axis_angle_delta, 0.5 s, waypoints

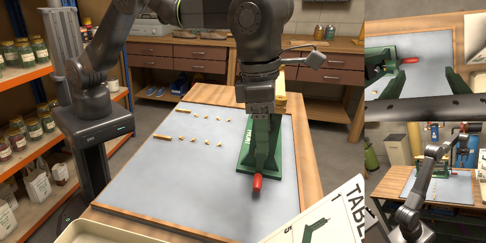R 799 78 208, 15 10 -98, 52 -85 0, 74. Base. Camera 1025 -314 468, -68 56 -47, 64 77 -1

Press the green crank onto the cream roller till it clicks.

done
